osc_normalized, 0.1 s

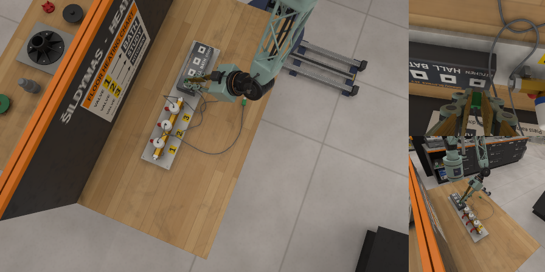R 826 -243 115, 0 -74 -68, 100 0 0, 17. Camera 1163 -46 1119, -14 -6 -99, -38 93 0

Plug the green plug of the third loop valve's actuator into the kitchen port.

[-0.003, -0.005, -0.012, 0.000, 0.000, 0.000, 0.92]
